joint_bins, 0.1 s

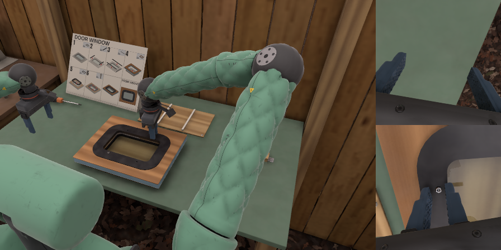R joints 132 22 -132 110 -57 59 158, 698 -38 73, 0 0 -100, -100 7 0, 20. L joints 112 70 -99 118 -78 96 -54, 642 396 122, 0 0 -100, -98 22 0, 88. Torso joints 489. Base. Camera -175 -299 870, 76 11 -64, 14 -99 1

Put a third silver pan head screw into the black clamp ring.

129 129 129 128 128 128 126 46 128 128 128 128 128 128 128 204 128 128 128 128
